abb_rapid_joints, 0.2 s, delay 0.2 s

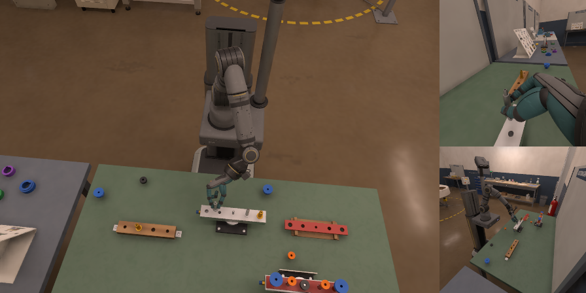R joints -6 13 15 124 91 -52 12, 526 14 154, 78 3 -63, 5 -100 0, 2, tips 13 27 104, 13 47 106, 5 37 55. Torso joints 536. Base. Camera 900 58 1109, -54 -5 -84, -11 99 1
MoveAbsJ [-5.6,13.0,15.3,124.2,91.2,-52.4,11.7], vmax, fine, tool0;
g_MoveTo 2.2;
Set_thumb [13.3,27.4,104.4];
Set_index [13.4,47.3,105.6];
Set_middle [5.3,37.2,55.3];
Set_torso [536.1];
Set_base [0.0,0.0,0.0];

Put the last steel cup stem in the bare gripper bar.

MoveAbsJ [-7.4,15.5,16.2,124.8,89.4,-54.1,15.6], vmax, fine, tool0;
g_MoveTo 0.2;
Set_thumb [14.4,33.5,103.0];
Set_index [14.3,41.1,103.7];
Set_middle [5.2,37.1,55.9];
Set_base [0.1,0.1,0.0];
